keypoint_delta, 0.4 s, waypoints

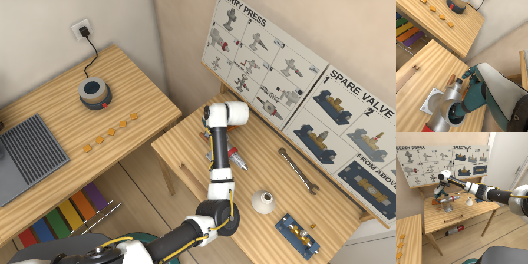R 57 955 489, 11 99 -13, -64 17 75, 64, tips 15 -11 123, 15 91 126, 6 44 71, -10 40 63, -21 39 57. Base. Camera 1968, 0 89 46, 100 0 0

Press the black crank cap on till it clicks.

R501484499504499496496501505t497494498i500499500r500500499l500500500 B500500500
